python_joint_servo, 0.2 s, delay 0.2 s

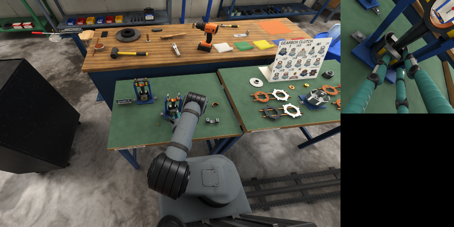R joints -81 109 85 124 14 -114 115, 534 51 62, 91 -3 -41, 41 -2 91, 36. Torso joints 837. Camera 8 160 858, 55 -7 -83, -12 -99 0
arm.servo_j([-1.409, 1.897, 1.491, 2.172, 0.240, -1.983, 2.008])
arm.gripper.move(0.036)
torso.move(0.837)

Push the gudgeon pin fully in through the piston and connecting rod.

arm.servo_j([-1.430, 1.942, 1.504, 2.194, 0.244, -2.032, 2.009])
